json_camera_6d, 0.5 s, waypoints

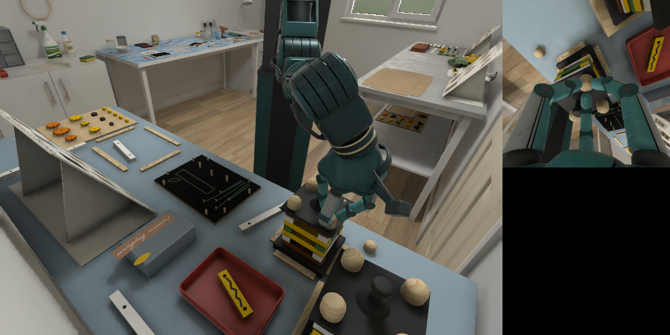R 147 82 471, -5 73 68, -99 -14 8, 18, tips 0 -16 153, 16 9 152, -15 9 152. Base. Camera 501, 3 -81 -58
{"arm": {"position": [0.147, 0.082, 0.471], "rotation": [-0.149, 0.664, -0.732, -0.988, -0.138, 0.075], "gripper": 0.018, "thumb": [0.000, -0.016, 0.153], "index": [0.016, 0.009, 0.152], "middle": [-0.015, 0.009, 0.152]}, "base": [0.000, 0.000, 0.000]}

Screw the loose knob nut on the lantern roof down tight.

{"arm": {"position": [0.147, 0.090, 0.478], "rotation": [-0.057, 0.674, -0.736, -0.997, -0.074, 0.009], "gripper": 0.016, "thumb": [0.000, -0.016, 0.152], "index": [0.013, 0.008, 0.152], "middle": [-0.014, 0.008, 0.153]}, "base": [0.000, 0.000, 0.000]}
